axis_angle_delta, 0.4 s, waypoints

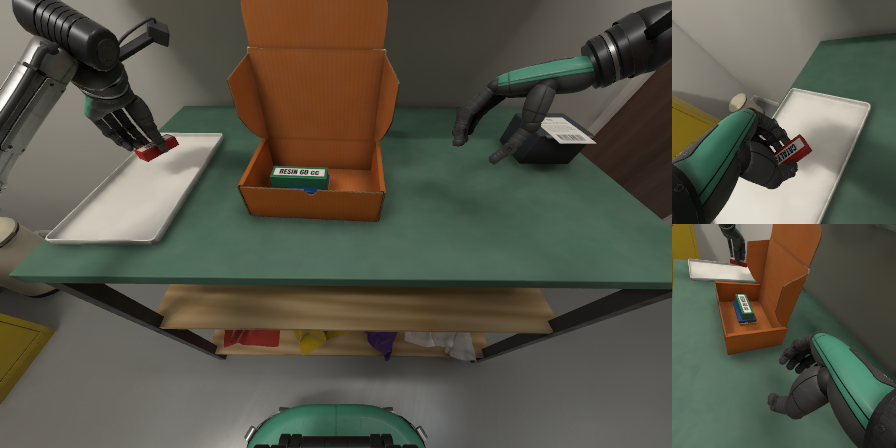R 542 -228 949, -20 30 -93, 71 70 7, 45, tips 15 17 124, 21 77 125, 4 76 125, -12 77 122, -28 80 109. L 645 374 895, 8 -7 -99, -57 -82 1, 21, tips 16 -29 124, 21 -66 125, 4 -64 125, -12 -62 121, -27 -63 109. Base. Head 0 33. Camera 216 0 1145, 64 0 -77, 0 -100 0

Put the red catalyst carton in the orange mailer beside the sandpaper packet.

right position: 0.0 0.0 0.0; thumb: 0.0 0.0 0.0; index: 0.1 0.0 0.0; middle: 0.0 0.1 0.0; ring: 0.0 0.0 0.0; little: 0.0 0.0 0.0
left position: -4.2 -3.2 2.0; rotation: 0.01 -0.02 -1.00 22.7; gripper: 0.6; thumb: 0.0 -1.3 -0.3; index: 0.0 0.7 -0.2; middle: 0.1 0.5 -0.2; ring: 0.1 0.1 0.0; little: 0.0 0.0 0.0
base: 0.0 0.0 0.0
